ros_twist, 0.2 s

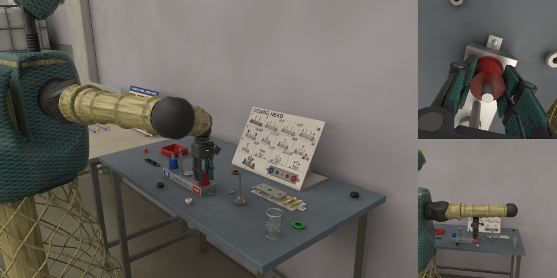R 499 -426 70, -1 0 -100, -100 6 1, 38. Base. Camera -377 -1515 668, 61 73 -30, 76 -65 -4

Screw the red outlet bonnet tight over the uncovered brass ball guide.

twist: {linear: {x: -0.002, y: 0.001, z: 0.000}, angular: {x: 0.01, y: -0.01, z: -0.01}}
gripper: {position: 0.053}
cmd_vel: {linear: {x: 0.000, y: 0.000}, angular: {z: 0.00}}
